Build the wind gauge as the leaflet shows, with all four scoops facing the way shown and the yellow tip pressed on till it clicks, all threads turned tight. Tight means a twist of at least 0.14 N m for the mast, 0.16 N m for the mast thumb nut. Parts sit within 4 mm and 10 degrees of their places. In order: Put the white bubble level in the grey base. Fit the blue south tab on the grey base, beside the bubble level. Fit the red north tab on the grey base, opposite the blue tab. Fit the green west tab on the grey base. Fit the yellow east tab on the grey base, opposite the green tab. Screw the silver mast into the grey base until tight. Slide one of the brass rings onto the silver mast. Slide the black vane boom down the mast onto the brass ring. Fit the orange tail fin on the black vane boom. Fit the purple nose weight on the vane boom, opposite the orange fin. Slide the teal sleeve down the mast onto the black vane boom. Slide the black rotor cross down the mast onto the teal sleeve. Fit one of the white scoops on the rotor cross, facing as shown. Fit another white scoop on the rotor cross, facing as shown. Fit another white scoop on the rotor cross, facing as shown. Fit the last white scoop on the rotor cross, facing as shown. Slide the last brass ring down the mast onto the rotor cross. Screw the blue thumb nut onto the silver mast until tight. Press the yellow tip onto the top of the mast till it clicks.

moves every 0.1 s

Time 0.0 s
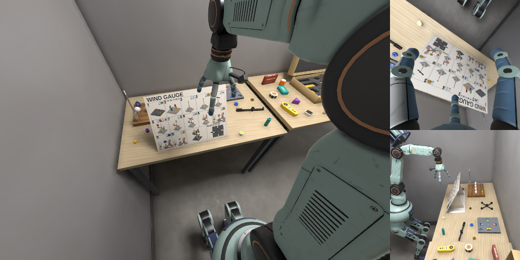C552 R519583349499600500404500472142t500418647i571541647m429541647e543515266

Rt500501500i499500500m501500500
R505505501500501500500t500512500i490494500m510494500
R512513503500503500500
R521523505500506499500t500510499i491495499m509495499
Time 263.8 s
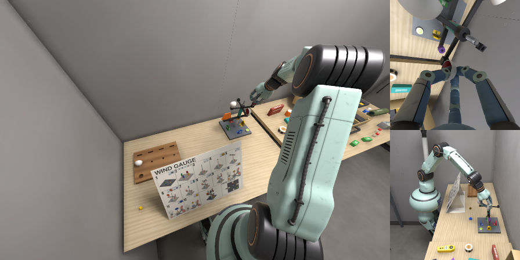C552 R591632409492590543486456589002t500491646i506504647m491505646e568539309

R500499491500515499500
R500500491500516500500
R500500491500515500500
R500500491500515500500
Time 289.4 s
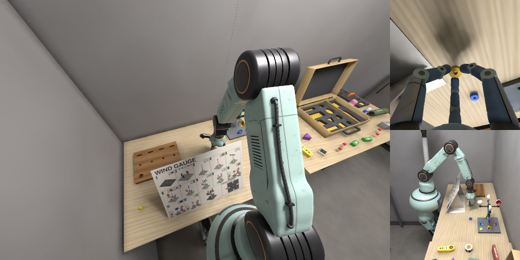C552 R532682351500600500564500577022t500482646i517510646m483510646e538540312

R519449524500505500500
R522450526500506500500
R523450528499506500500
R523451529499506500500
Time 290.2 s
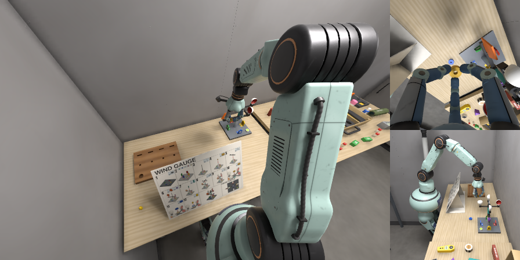C552 R552635376499600500576501565021t500483646i517510646m483510646e549529301

R525456533500505500500
R527459534500504500500
R529462536500504499500
R530473537500504499500
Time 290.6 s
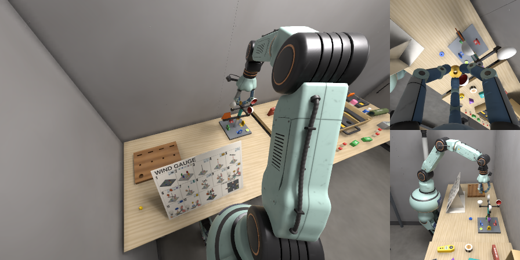C552 R562619388499600500580501561021t500482646i517509646m484510646e554534307

R528486535500504499500
R524502530500503500500
R518515522501502500500
R509519512
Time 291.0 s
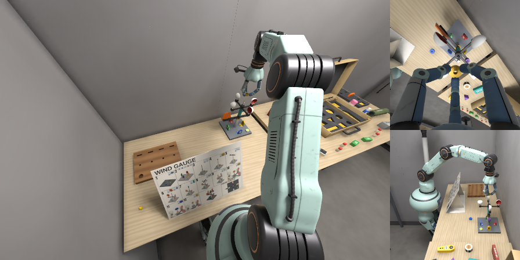C552 R574616403499600499583501556021t500482646i517509646m484510646e559547318

R503515504
R500509500i494498498m505497498
R500503500
hold
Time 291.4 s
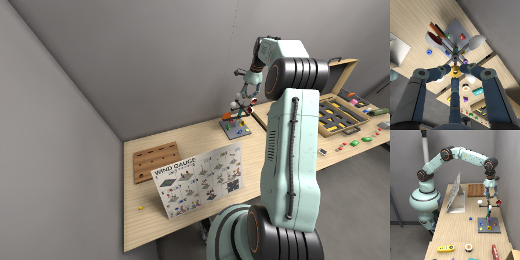C552 R575620404500600500583500556021t500482646i517510646m483510646e560548320

hold
hold
R500501500501500500500
R500503499504500500500
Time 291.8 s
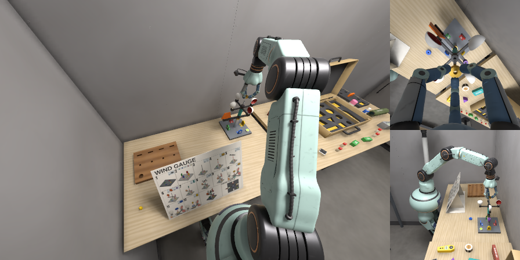C552 R575620404500600502583499556021t500482646i516510646m483510646e560548319

R500505498506500500500
R500505498505500500500
R500506499
R500505501
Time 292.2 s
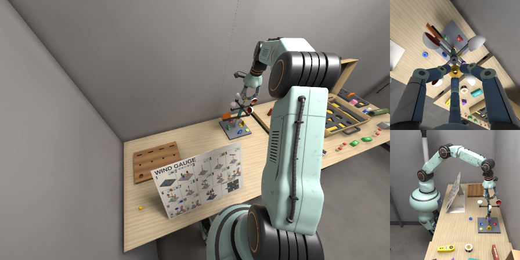C552 R575623404500600507583496556021t500482646i516510646m483510646e559544316

R500506500
R500506500
R500505500
R500505500
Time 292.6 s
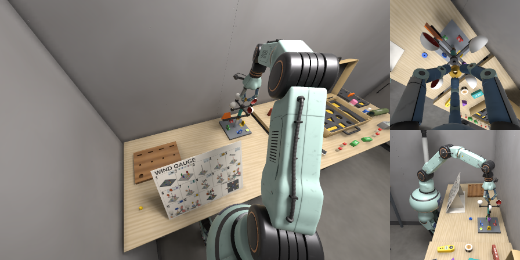C552 R575625404500600507583496556021t500482646i516510646m483510646e559544317

R500505500
R500505500
R500505500
R500504500
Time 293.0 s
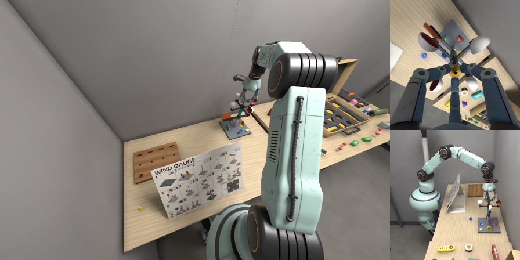C552 R575627404500600507583496556021t500482646i516510646m483510646e559545317

R500504500
R500505500
hold
R500501500
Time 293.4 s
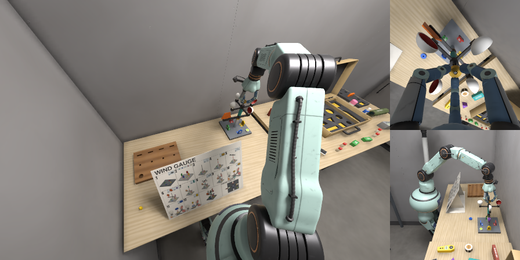C552 R575629404500600507583496556021t500482646i516510646m483510646e559545317

hold
hold
R500508500
R500516500
R499516500
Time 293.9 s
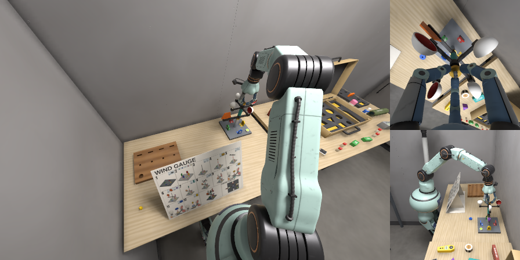C552 R575633404500600507583496556021t500482646i516510646m483510646e560546318

R500511500
R500506499
hold
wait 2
Rt500502499i497498499m503499499
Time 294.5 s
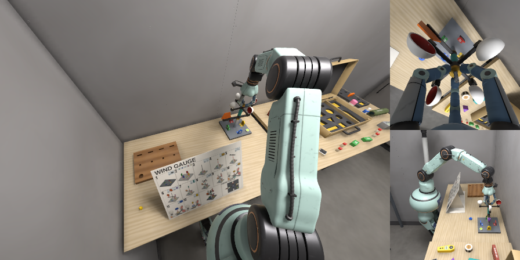C552 R575636404500600507583496556021t500482646i516510646m483510646e560547319

Rt500501500i499500500m501500500
Rt500498500i502501500m498501500
Rt500495500i504502500m496502500
Rt500488500i509505500m491505500
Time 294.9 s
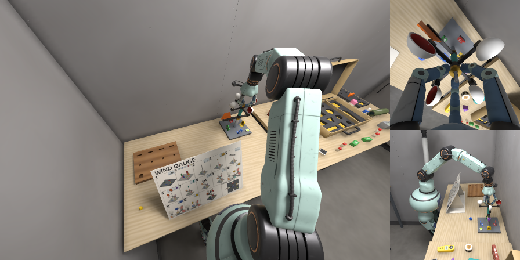C552 R575636404500600507583496556026t500480646i518511646m481511647e560547319

Rt500490500
Ri505503500m495503500
hold
hold
R500499500
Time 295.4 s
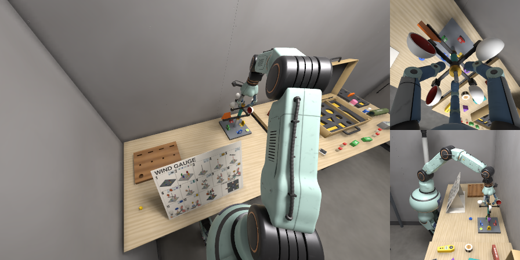C552 R575636404500600507583496556044t500470646i526515647m474515647e560547319

R500493500
R500483500
R500474499500499500500
R499470497500497500500
